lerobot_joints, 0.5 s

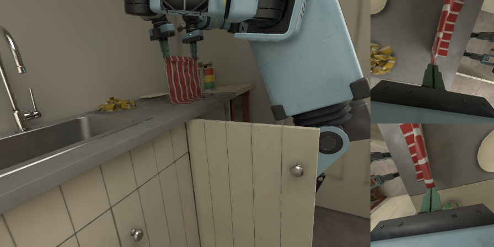R joints 124 33 -87 95 105 -98 -24, 486 -145 1135, -1 4 -100, 100 -5 -1, 1. L joints 121 26 -84 89 104 -98 -27, 495 95 1139, -1 -9 -100, -100 5 1, 2. Torso joints 467. Base. Camera -75 843 1064, 55 -80 -26, -84 -53 -12
{"right_j1.pos": 123.8, "right_j2.pos": 33.3, "right_j3.pos": -87.3, "right_j4.pos": 94.9, "right_j5.pos": 105.3, "right_j6.pos": -98.0, "right_j7.pos": -24.0, "right_grip.pos": 1, "left_j1.pos": 121.4, "left_j2.pos": 26.1, "left_j3.pos": -83.7, "left_j4.pos": 89.4, "left_j5.pos": 104.2, "left_j6.pos": -97.7, "left_j7.pos": -27.1, "left_grip.pos": 2, "t1.pos": 466.7, "forward.pos": 0.0, "left.pos": 0.0, "turn_left.pos": 0.0}

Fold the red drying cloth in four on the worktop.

{"right_j1.pos": 120.8, "right_j2.pos": 31.2, "right_j3.pos": -88.9, "right_j4.pos": 89.8, "right_j5.pos": 101.7, "right_j6.pos": -96.7, "right_j7.pos": -27.8, "right_grip.pos": 0, "left_j1.pos": 118.3, "left_j2.pos": 24.4, "left_j3.pos": -84.9, "left_j4.pos": 84.4, "left_j5.pos": 100.9, "left_j6.pos": -95.8, "left_j7.pos": -31.1, "left_grip.pos": 0, "t1.pos": 466.7, "forward.pos": 0.0, "left.pos": 0.0, "turn_left.pos": 0.0}
